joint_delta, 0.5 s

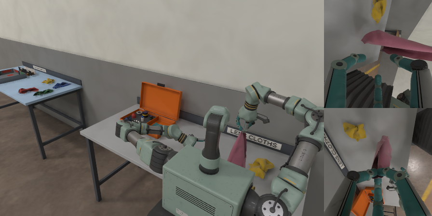R joints 127 13 -99 88 -92 97 82, 485 24 379, 18 13 -97, -79 61 -6, 0, tips 0 -9 144, 6 1 144, -7 4 144. L joints 72 76 -86 123 -57 35 -33, 422 180 188, 26 -87 -43, 66 -17 73, 64, tips 0 40 146, 35 -20 146, -34 -20 146. Torso joints 369. Base. Camera -547 -220 966, 72 54 -43, 60 -80 1

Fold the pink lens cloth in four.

R508451467412517570634500t500511494i484494490m516491490 L515533455578393391663501t500500500i500501500m499500500 B500500500
